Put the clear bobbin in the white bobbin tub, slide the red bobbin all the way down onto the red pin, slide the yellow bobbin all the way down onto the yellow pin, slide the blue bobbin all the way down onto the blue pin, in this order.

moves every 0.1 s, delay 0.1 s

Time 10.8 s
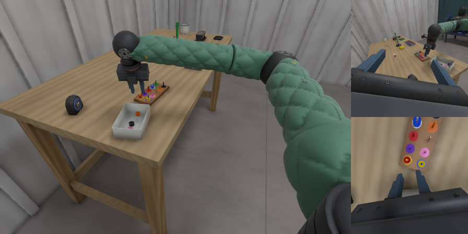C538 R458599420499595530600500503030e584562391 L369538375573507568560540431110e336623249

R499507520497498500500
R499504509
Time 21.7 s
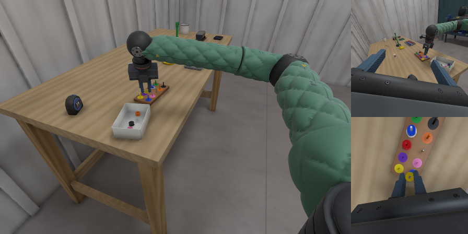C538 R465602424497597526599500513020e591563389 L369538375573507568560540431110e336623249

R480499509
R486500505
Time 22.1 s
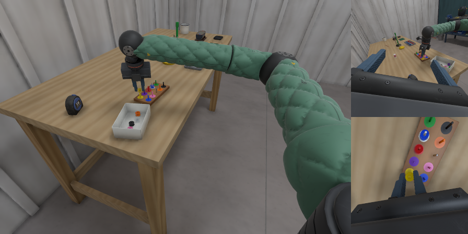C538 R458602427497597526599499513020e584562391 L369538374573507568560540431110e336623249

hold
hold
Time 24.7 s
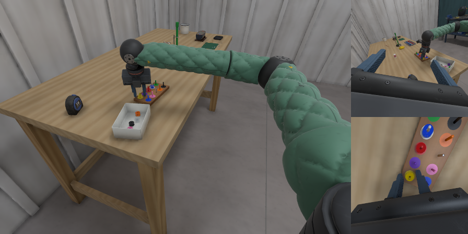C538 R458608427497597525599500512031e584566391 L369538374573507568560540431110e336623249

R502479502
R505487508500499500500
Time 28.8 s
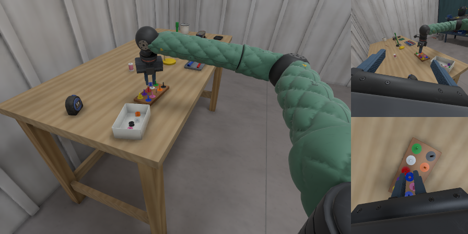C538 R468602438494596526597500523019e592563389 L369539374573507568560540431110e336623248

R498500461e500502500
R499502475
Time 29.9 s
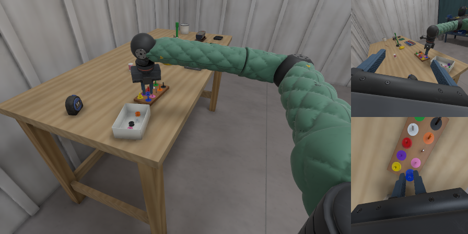C538 R467603423494597525597500523019e595563388 L369538374573507568560540431110e336623249

R500504499
R500506499
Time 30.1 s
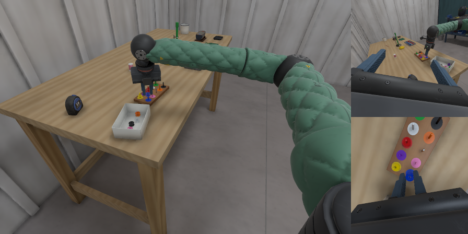C538 R467604423494597525597500523019e595563388 L369538374573507568560540431110e336623249

R500508498
R500509499
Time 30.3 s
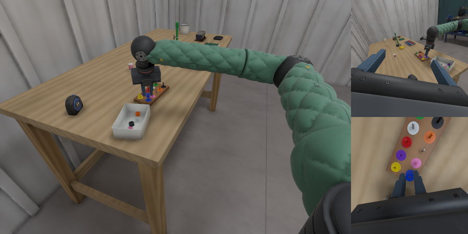C538 R467606423494597525597500523019e595564388 L369538374573507568560540431110e336623249

R501508499
R501505499
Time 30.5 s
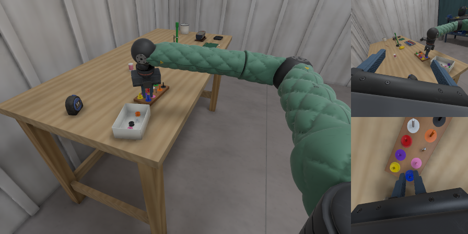C538 R467608423495597525597500523019e595565388 L369538374573507568560540431110e336623249

R500502499
R500500499
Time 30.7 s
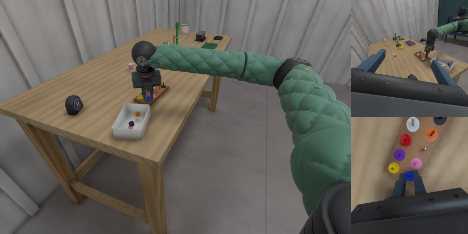C538 R467609423495597525597500523019e595566388 L369538374573507568560540431110e336623249

hold
hold
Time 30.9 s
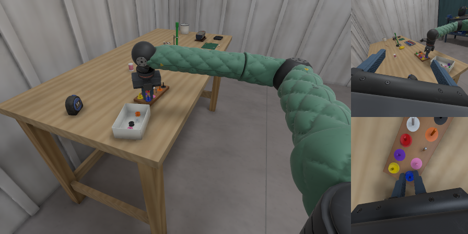C538 R467610423494597525597500523019e595566388 L369538374573507568560540431110e336623249

R500499499500500500511
hold
hold
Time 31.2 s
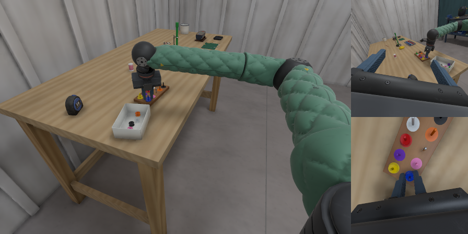C538 R467610423495597525597500523019e595566388 L369538374573507568560540431110e336623249

hold
R500496499
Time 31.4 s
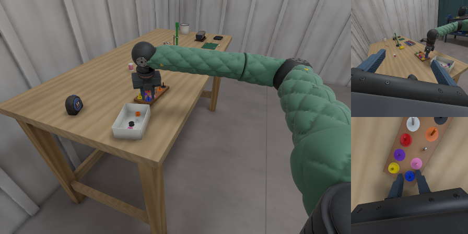C538 R467610423495597525597499523030e595566388 L369539374573507568560540431110e336623249

R500493499
R500487499
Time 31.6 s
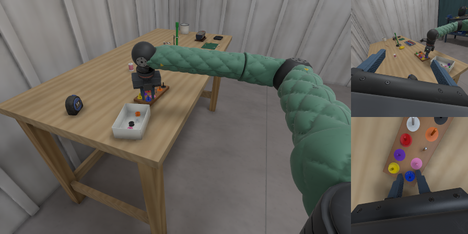C538 R467610423495597525597500523030e595566388 L369538374573507568560540431110e336623249

R501481499
R502475495500500500540
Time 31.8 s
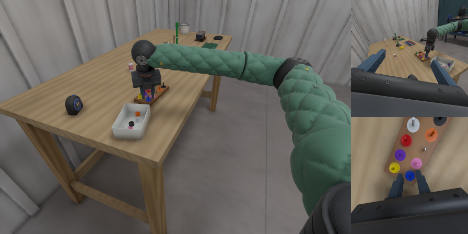C538 R467608423494597525597500523030e595565388 L369538374573507568560540431110e336623249

R505473490500500500540
R508470483500500500540e504489499
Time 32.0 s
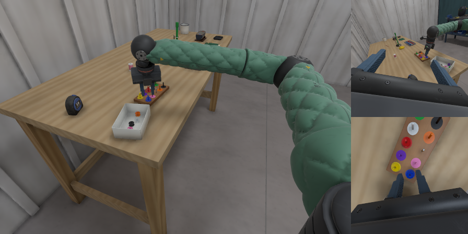C538 R468603422494597525597500523030e595564388 L369538374573507568560540431110e336623249

R512464477500500500540e506486498 Le503501504
R513460473500500500540e507484498
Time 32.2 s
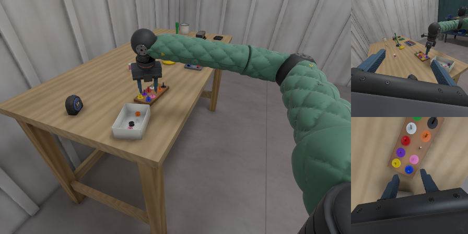C538 R469598419494597525597500523062e596562387 L369539374573507568560540431110e336624248

R514462472500500500529
R510466477
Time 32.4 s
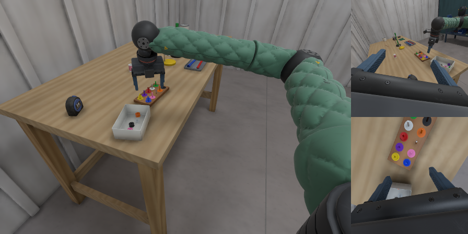C538 R472590414494597526597500523101e599558387 L369539374573507568560540431110e336624249

R508477484
R504486491
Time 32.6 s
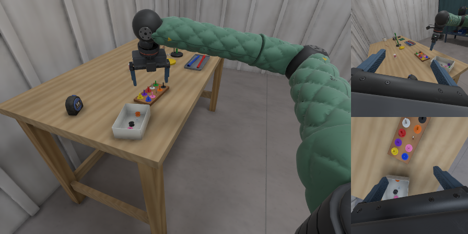C538 R474583409494596526597500523110e601555386 L369539374573507568560540431110e336624249

R502494496
hold
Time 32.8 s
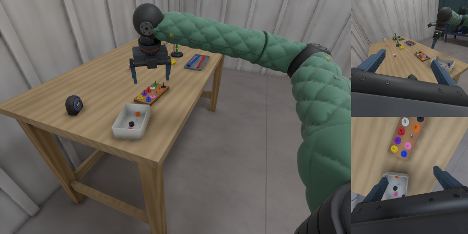C538 R475580408494596526597500523110e601554386 L369539375573507568560540431110e336624249

hold
hold
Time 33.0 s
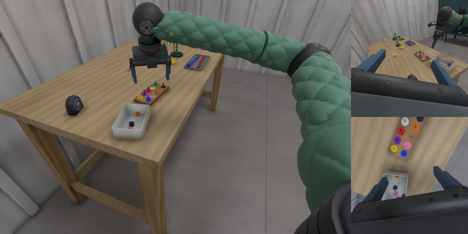C538 R475580407494597525597500523110e601554386 L369539375573507568560540431110e336624249

hold
hold
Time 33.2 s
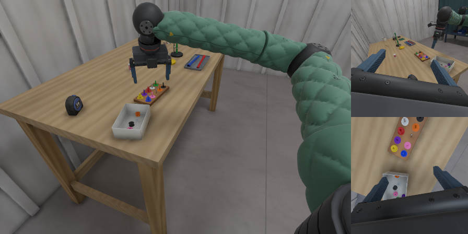C538 R475580407494597525597500523110e601554386 L369539375573507568560540431110e336624249

hold
hold
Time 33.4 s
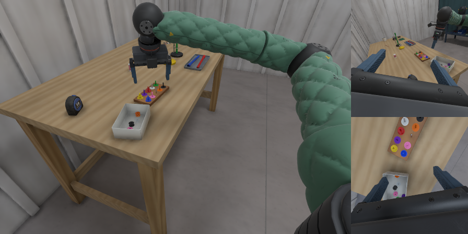C538 R475580407494597525597500523110e601554386 L369539375573507568560540431110e336624249

hold
hold
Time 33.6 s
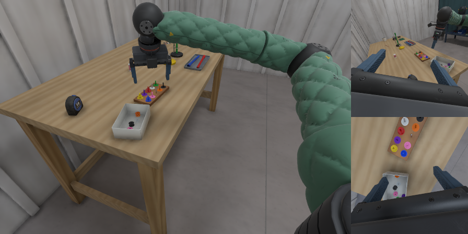C538 R475580407494597525597500523110e601554386 L369539375573507568560540431110e336624249

done
